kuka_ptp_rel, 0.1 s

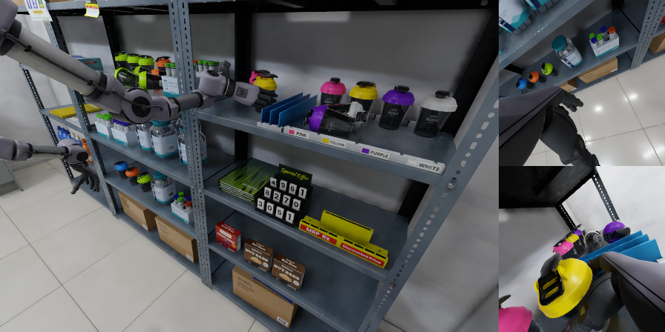R joints 43 6 46 -64 -50 154, 759 -447 1317, 91 -21 -36, -23 -97 -2, 96, tips 15 -9 124, 26 102 125, 5 102 125, -16 102 122, -39 99 105. L joints 0 -3 63 -11 -56 14, 330 263 858, -50 0 -87, -85 -18 49, 96, tips 15 12 123, 26 -105 124, 5 -106 125, -16 -106 122, -40 -102 103. Torso joints 762. Base. Camera -110 -816 1529, 78 38 -50, 45 -89 3

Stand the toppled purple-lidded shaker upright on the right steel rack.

R: PTP_REL {A1 -0.42, A2 -0.04, A3 0.98, A4 0.40, A5 -0.30, A6 -0.62}
R: GRIP(95.7)
